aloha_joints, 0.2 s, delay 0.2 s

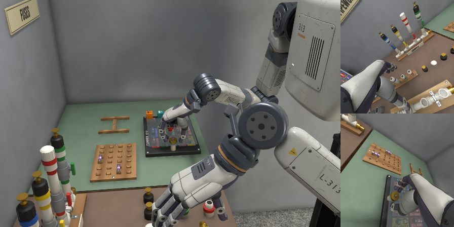R joints -1 19 -21 126 -9 -92 45, 441 -205 63, 0 0 -100, 94 -35 0, 37, tips 14 21 125, 24 73 125, 6 72 125, -10 41 63, -21 39 57. L joints 16 53 -11 130 41 -89 37, 471 298 203, 0 1 -100, -100 0 0, 96, tips 15 12 123, 21 -106 124, 4 -106 125, -13 -107 122, -28 -104 102. Torso joints 752. Base. Camera 557 707 629, -10 -88 -46, -99 11 0
[0.272, 0.931, -0.197, 2.276, 0.718, -1.551, 0.650, 1.00, 0.015, 0.012, 0.123, 0.021, -0.106, 0.124, 0.004, -0.106, 0.125, -0.013, -0.107, 0.122, -0.028, -0.104, 0.102, -0.014, 0.338, -0.368, 2.206, -0.151, -1.604, 0.787, 0.38, 0.014, 0.021, 0.125, 0.024, 0.073, 0.125, 0.006, 0.072, 0.125, -0.010, 0.041, 0.063, -0.021, 0.039, 0.057, 0.752, 0.000, 0.000, 0.000]

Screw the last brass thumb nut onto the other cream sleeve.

[0.274, 0.930, -0.198, 2.278, 0.717, -1.553, 0.652, 1.00, 0.015, 0.012, 0.123, 0.021, -0.106, 0.124, 0.004, -0.106, 0.125, -0.013, -0.107, 0.122, -0.028, -0.104, 0.102, -0.083, 0.479, -0.187, 2.325, 0.084, -1.588, 0.669, 0.38, 0.015, 0.021, 0.125, 0.024, 0.072, 0.125, 0.006, 0.073, 0.125, -0.010, 0.040, 0.066, -0.021, 0.039, 0.059, 0.752, 0.000, 0.000, 0.000]
